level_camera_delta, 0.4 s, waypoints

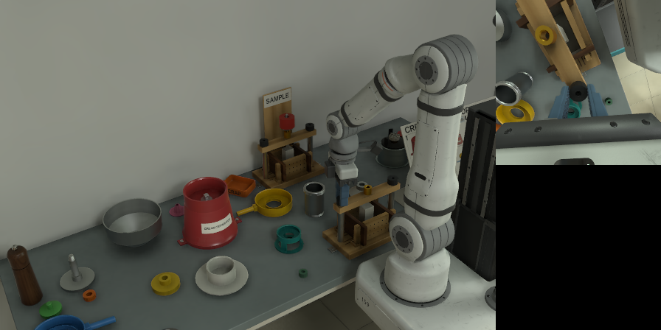R 198 898 1287, 0 100 0, 15 0 -99, 27. Base. Camera 1065, -3 52 85, 100 6 0

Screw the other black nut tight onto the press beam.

R500500500501603501515
